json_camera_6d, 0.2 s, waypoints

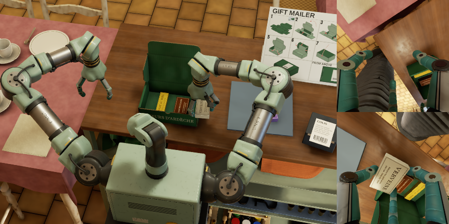R 122 -19 1842, 3 62 79, -99 -9 11, 64, tips 0 -44 147, 32 20 145, -32 20 146. L -271 -88 1827, 3 61 79, 17 -78 60, 99, tips 0 58 147, 50 -29 147, -50 -29 147. Base. Camera 1555, -3 -61 -79
{"right": {"position": [0.122, -0.019, 1.842], "rotation": [-0.140, 0.782, -0.607, -0.990, -0.092, 0.110], "gripper": 0.064, "thumb": [0.000, -0.044, 0.147], "index": [0.032, 0.020, 0.145], "middle": [-0.032, 0.020, 0.146]}, "left": {"position": [-0.271, -0.088, 1.827], "rotation": [-0.984, -0.119, 0.131, 0.174, -0.780, 0.601], "gripper": 0.099, "thumb": [0.000, 0.058, 0.147], "index": [0.050, -0.029, 0.147], "middle": [-0.050, -0.029, 0.147]}, "base": [0.000, 0.000, 0.000]}

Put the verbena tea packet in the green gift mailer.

{"right": {"position": [0.065, -0.047, 1.868], "rotation": [-0.173, 0.781, -0.601, -0.985, -0.122, 0.126], "gripper": 0.049, "thumb": [0.000, -0.027, 0.143], "index": [0.033, 0.010, 0.144], "middle": [-0.033, 0.008, 0.145]}, "left": {"position": [-0.271, -0.088, 1.828], "rotation": [-0.984, -0.118, 0.132, 0.174, -0.780, 0.601], "gripper": 0.100, "thumb": [0.000, 0.058, 0.147], "index": [0.050, -0.029, 0.147], "middle": [-0.050, -0.028, 0.147]}, "base": [0.000, 0.000, 0.000]}
